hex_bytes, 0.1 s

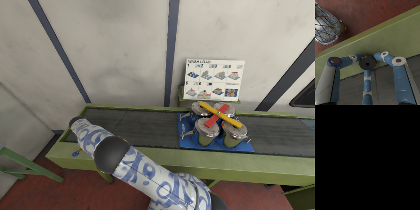R -365 676 330, 0 100 1, -54 -1 84, 37, tips 0 -26 145, 24 13 145, -23 14 145. Base. Camera 705, 0 68 74, 100 0 0

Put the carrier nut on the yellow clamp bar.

800800800800800800D8C800800800800800800800800800800800800
